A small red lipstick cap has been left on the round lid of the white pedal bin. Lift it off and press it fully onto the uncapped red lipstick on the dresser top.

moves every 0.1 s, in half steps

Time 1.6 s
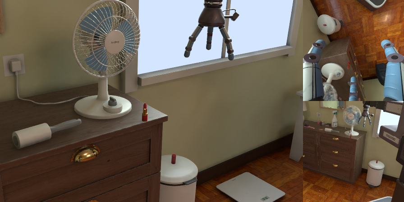C522 R551586570500600500488500401142t500418647i571541647m429541647e576524569

hold
R496500518502502502500t500506500i495497500m505497500
R493500543503502505500t500512500i490494500m510494500
R487500579504506511500t500511500i490494500m510494500
R480498612505506513500t500509499i491495499m509495499
R477498632506508518500t500506500i491495500m509495500
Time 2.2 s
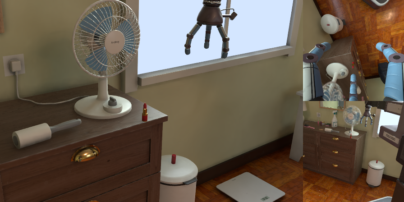C522 R550586577497600501487501401123t500430647i560535647m440535647e577524576

R475496644508510518500t500505500i490495500m510495500
R474496648508510520500t500506500i490494500m510494500
R474494650510510521500t500507500i490494500m510494500
R474492650510510521500t500508500i490494500m510494500
R474492648510510519500t500508500i490494500m510494500
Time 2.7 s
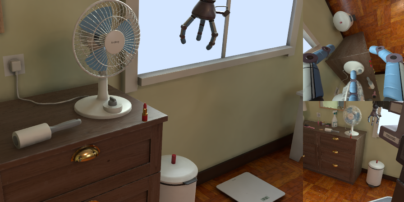C522 R544585608483598507480504402091t500442647i544525647m456525647e578524597

R474490648508510518500t500508500i490494500m510494500
R474490648508510518500t500508500i490494500m510494500
R474488648508510520500t500508500i489494500m511494500
R474486648508510520500t500511500i494497500m506497500
R474486646510510521500t500512500i495497500m505497500
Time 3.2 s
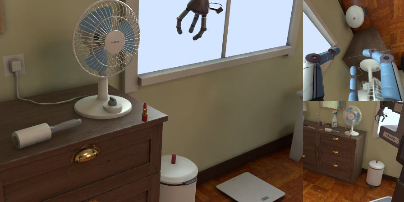C522 R538583637472595514473506404059t500455647i529517647m471517647e579524619

R474484646510510519500t500512500i497498500m503498500
R475486632509510516500t500501499i497498499m503498499
R481486608507508514500t500508498i487492496m513493496
R486490573t500504500i499500500m501500500
R493494540
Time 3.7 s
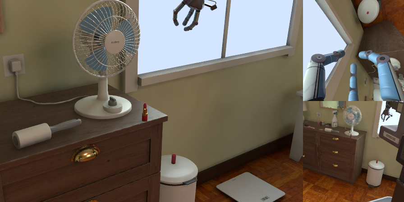C522 R534580660463591520467507406039t500467646i521512645m479512645e579524637

Rt500501500i501501500m499500500
Rt500501500i503501500m497501500
hold
Ri503501501
R500500500m499501501
R500504500
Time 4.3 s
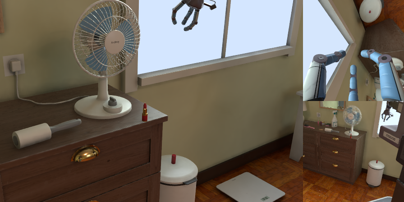C522 R533580663462590521466508406045t500470646i526515647m474515646e578524638

R500510500e500510500
R500518500e502520500
R500528500e502528500
R500536500e502538500
R500546500e500546500
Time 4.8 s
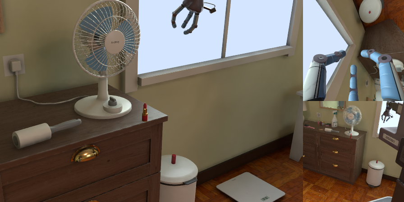C522 R533583663462590521466508406045t500470646i526515647m474515647e578528638

R500554500e500552500
R500562500e498558502
R500570500e495562503
R500576500e493562503
R500574500e495562503
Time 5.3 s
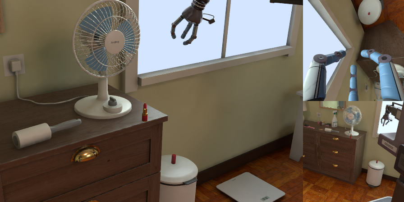C522 R533596663463591520466507406045t500470646i526515647m474515647e578539638

R500574500e498562502
R500570500e500562500
R500572500e500562500
R500572500e500562500
R500570500e500562500
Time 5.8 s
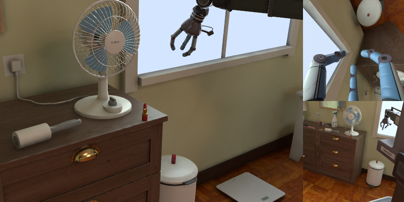C522 R533609663464591520466507406045t500470646i526515647m474515647e578551639

R500570500e500562500
R500570500e500562500
R500572500e500562500
R500572500e498562500
R500572500e498562502
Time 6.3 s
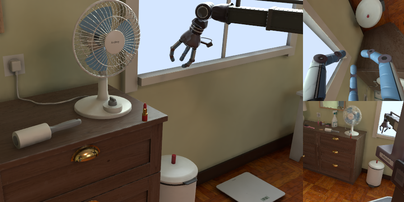C522 R534621663464591520466507406045t500470646i526515647m474515647e578564638

R500574500e498562502
R500570500e500562500
R500572500e500562500
R500572500e500562500
R500572500e500562500
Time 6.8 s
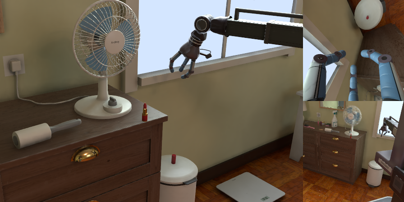C522 R534634663464591520466507406045t500470646i526515647m474515647e578576638

R500572500e500562500
R500572500e500562500
R500572500e500562500
R500572500e500562500
R500570500e500562500
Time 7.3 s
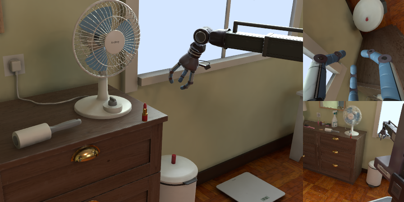C522 R534646663464591520466507406045t500470646i526515647m474515647e578589639

R500572500e500562500
R500570500e500562500
R500570500e500562500
R500572500e498562500
R500570500e500562500
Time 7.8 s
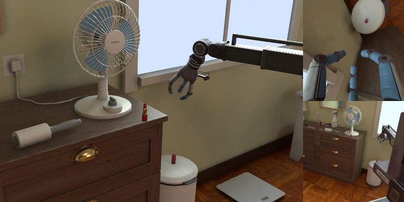C522 R534657663463591520466507406045t500470646i526515647m474515647e578601638

R500570500e500562500
R500570500e500562500
R500572500e500562500
R500570500e500562500
R500564500e502562498
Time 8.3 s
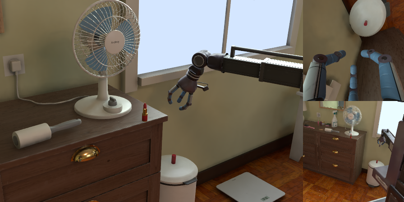C522 R534671663463591520466507406045t500470646i526515647m474515647e578614638

R500558500e507562497
R500548500e505550497
R500536500e502538498
R500524500e502524498
Re500514500
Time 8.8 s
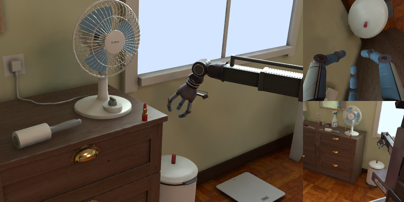C522 R533679663462590521466508406045t500470646i526515647m474515647e579623638

hold
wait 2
R500502500
R500508500e500508500
R500520500e500520500
R500534500e500534500
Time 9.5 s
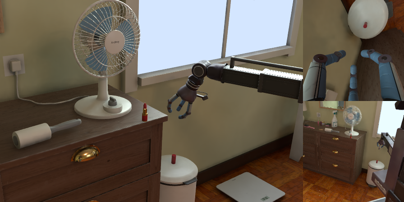C522 R534681663462590521466508406045t500470646i526515647m474515647e579625638

R500548500e500546500
R500562500e496556501
R500572500e493560503
R500574500e493562503
R500574500e495562503
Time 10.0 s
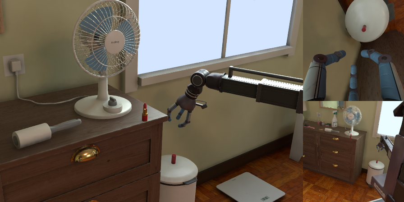C522 R534693663463591520466507406045t500470646i526515647m474515647e578635638

R500572500e498562502
R500574500e498562502
R500572500e498562502
R500572500e500562500
R500572500e500562500
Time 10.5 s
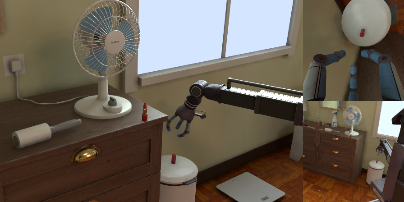C522 R534704663464591520466507406045t500470646i526515647m474515647e578648639

R500570500e500562500
R500570500e500562500
R500572500e500562500
R500572500e500562500
R498572500e498562502
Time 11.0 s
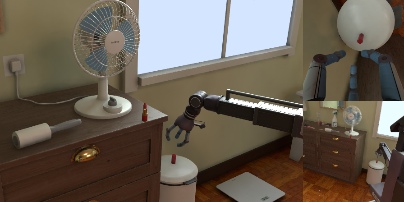C522 R534718663464591520466507406045t500470646i526515647m474515647e578660638

R500568500e500562500
R500560500e507562497
R500546500e507550497
Re505530497
hold
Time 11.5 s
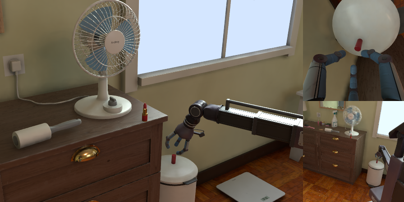C522 R533727663462590521466508406045t500470646i526515647m474515647e578671638

hold
R500500500
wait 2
R503500497
R505500495
hold
R505500497
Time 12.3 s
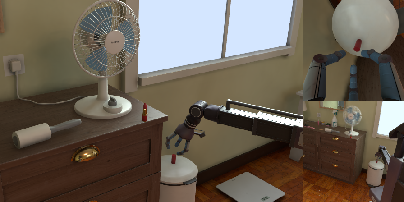C522 R534727662462590521466508406045t500470646i526515647m474515647e579672638

hold
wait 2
R500502500
R500510500e500512498
R500528500e500528498
R500546500e500544500
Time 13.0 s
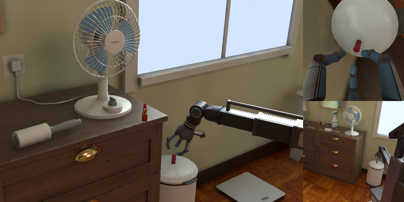C522 R534728662462590521466508406045t500470646i526515647m474515647e579673637

R500560500e498556500
R500564500e500562500
R500554500e500556498
R500536500e502538498
Re500518498
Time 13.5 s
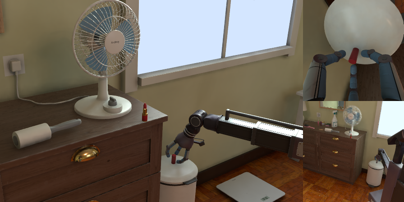C522 R534739662462590521466508406045t500470646i526515647m474515647e579683637

hold
hold
Rt500501500i498499500m502499500
Rt500504500i495498500m505497500
hold
Rt500504500i495498500m505497500
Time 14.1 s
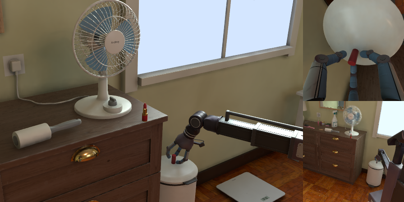C522 R534740662462590521466508406039t500472646i524514647m477514647e579684637

Rt500504500i496497500m505497500
Rt500504500i496497500m505497500
Rt500504501i496497500m505497500
Rt500504501i495497500m505497500
Rt500505500i495497500m505497500
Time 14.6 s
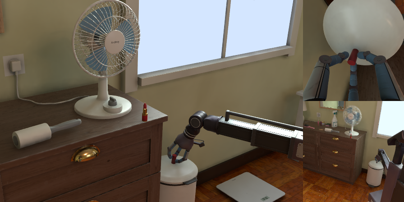C522 R534740662462590521466508406023t500479647i517510647m484509647e579684637

Rt500506500i495497500m505497500
Rt500501500i497499500m501499500
Rt500509496i488493494m512493493
Rt500520489i476486483m525485482
Rt500528482i467481472m534480471
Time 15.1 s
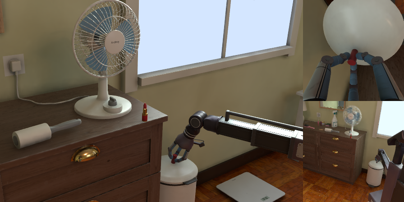C522 R534740662462590521466508406016t500482647i513508647m488508647e579684637

Rm532481473
Ri469482474m531481474
Rt500526484i469481474m530480474
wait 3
R500496500
R500488500e500490500
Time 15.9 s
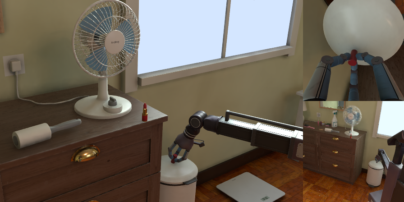C522 R534740662462590521466508406014t500484646i512508646m489508646e579684637

R500480500e500480500
R500470500e500470500
R500462500m529479473e500462500
R500452500e500452498
R500444500e502446498
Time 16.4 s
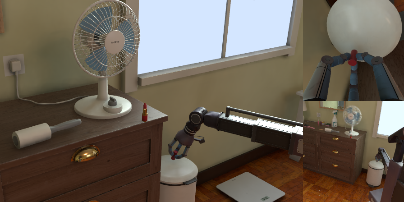C522 R534734662462590521466508406014t500483646i512508646m489508645e579678637

R500434500e505440497
R500428500i469481473m529479474e507438495
R500422500e509438496
R500424500e507438495
R500424500e505438497
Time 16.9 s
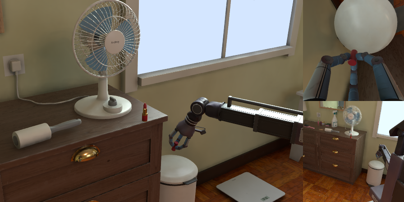C522 R534721662461589522466508406014t500483646i512507646m489508645e580666637

R498428500498500498500e502438498
R498426500e502438498
R500428500e502438498
R500428500m528479475e502438498
R500428500e502438500
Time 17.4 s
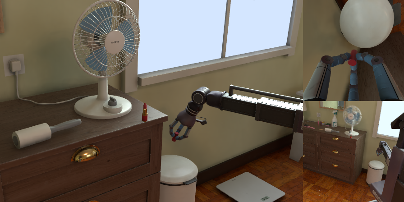C522 R534710662461589522466508406014t500483646i512507646m489508645e580654637

R500428500e500438500
R500428500e502438498
R500426500e502438498
R500426500e502438498
R500428500e500438500
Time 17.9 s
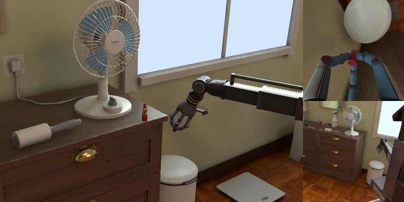C522 R534696662460589522466508406014t500483646i512507646m489507645e580641637

R500428500e500438500
R500428500e500438500
R500426500e502438498
R500426500e502438498
R500426500e502438498
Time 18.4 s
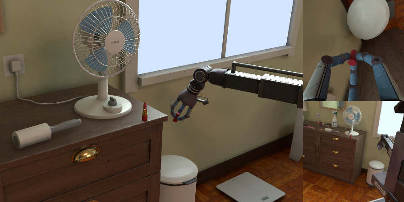C522 R534684662460589522466508406014t500483646i512507646m489507645e580629637

R500426500e502438500
R500426500m528478475e500438500
R500428500e500438500
R500428500e500438500
R500428500e500438500
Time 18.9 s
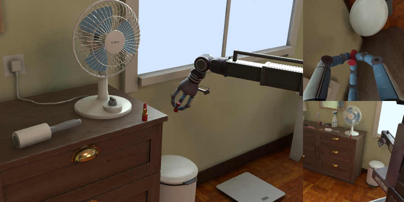C522 R534671662460589522466508406014t500483646i512507646m489507645e580616637

R500430500e500438500
R500426500e500438500
R500428500e500438500
R500426500i470480474e502438498
R500428500e500438500
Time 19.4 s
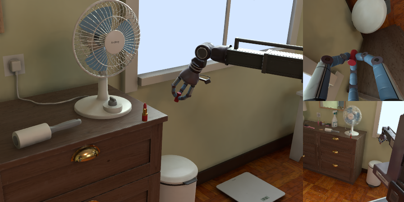C522 R534659662461589522466508406014t500483646i512507646m489507645e580604637

R500428500e500438500
R500428500e500438500
R500432500e498438502
R500436500e495438503
R500444500e493442505
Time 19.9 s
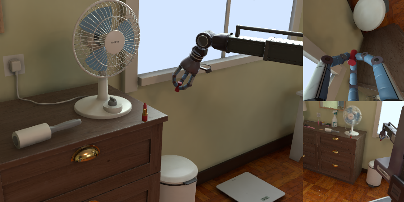C522 R534646662461589522466508406014t500483646i512507646m489507645e580591637

R500456500e495452503
R500468500e498466502
R500480500e498478502
hold
hold
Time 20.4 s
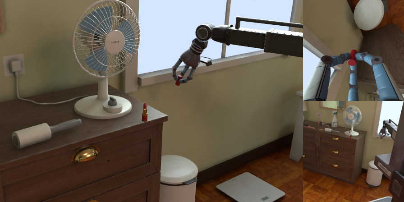C522 R534640662462590521466508406014t500483646i512507646m489507645e579585637

R500498500i470481474m527478476
hold
hold
R500496500
R500484500e500484500
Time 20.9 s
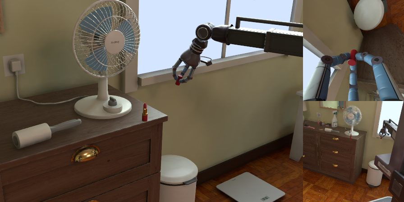C522 R534640662462590521466508406014t500482646i512507645m488506645e580584637

R500468500e500468500
R500448500e502454498
R500432500e505444497
R500426500e507438495
R500426500e505438497
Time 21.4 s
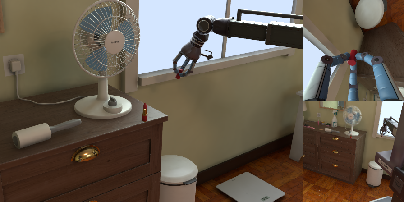C522 R534631662461590522466508406014t500482646i512507645m488506645e580576637

R500426500e502438498
R500426500e502438498
R500428500e502438498
R500432500e498438500
R500442500e493438505
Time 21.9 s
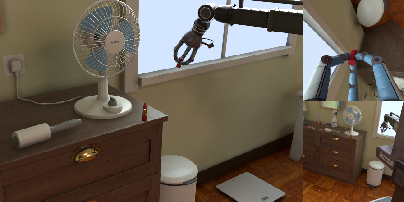C522 R534620662461589522466508406014t500482646i512507645m488506645e580563637

R500458500e493454505
hold
hold
hold
hold
R495500474500496500500
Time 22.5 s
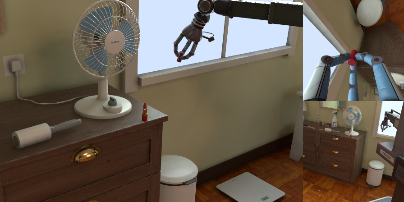C522 R534613662462590521466508406014t500482646i512507645m488506645e580558637

R491500445500492500500t500528483i471480474m527479477
R483500406500488500500
R479500379500484500500
R474500365500482500500
R472500357500480500500
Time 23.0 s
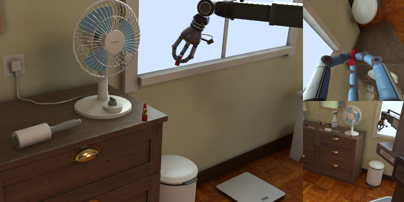C522 R532613648461590519472508404014t500483646i512507645m488506646e578558624

R468500356500478500500
R465500357500478502500
R461500359500478502500
R459500358500478502500
R455498359498478500500
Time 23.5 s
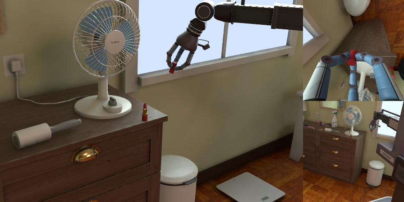C522 R524613618458590513487508401014t500483646i512507645m488506646e574558603

R453498359498480500500
R451498360498480500500
R450500362500480500500
R448500364500478500500
R445502365500478500500
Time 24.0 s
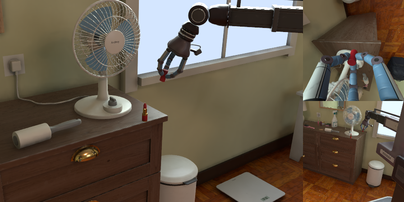C522 R515613590457590507501508400014t500483646i512507645m488506646e566558583

R442510371498480489500
R443518377498482479500
R441526385499484467500
R441526393501484459500
R450522411500486461500
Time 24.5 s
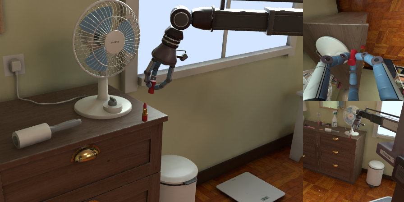C522 R504616567469595502514506401014t500483646i512507645m488506646e548558565

R462514430501490467500
R476508458500494480500
hold
hold
R500500498
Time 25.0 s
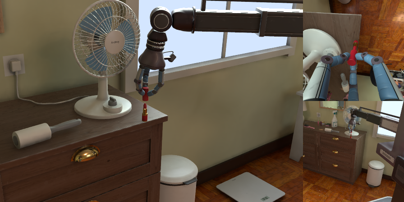C522 R499618558483599501519504402014t500483646i512507645m488506646e534558558

hold
hold
R500504500
R500518500e500518500
R500534500e500534500
R500544500e500544500
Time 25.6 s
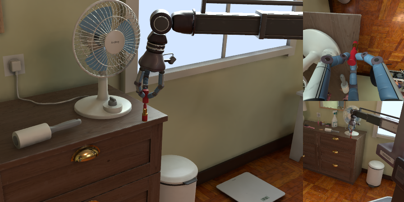C522 R499621557483599501520504402014t500483646i512507645m488506646e534560558

R500540500i472480475e500540500
hold
hold
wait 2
R498500502
hold
